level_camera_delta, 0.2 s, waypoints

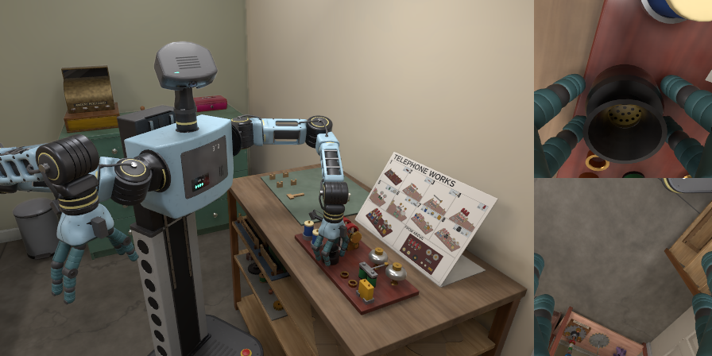R -316 423 531, 0 100 1, 53 -1 85, 112, tips 19 -66 131, 19 66 131, -19 66 131, -19 -66 131. L 196 693 937, 0 100 0, 74 0 67, 54, tips 18 35 131, 19 -35 131, -19 -35 131, -19 35 131. Base. Camera 735, 0 41 91, 100 1 0

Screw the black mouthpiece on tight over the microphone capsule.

R500500501499500500500t500500500i500500500m500500500r500500500 L500500501500449500490t500495500i500505500m500505500r500495500 B501500500
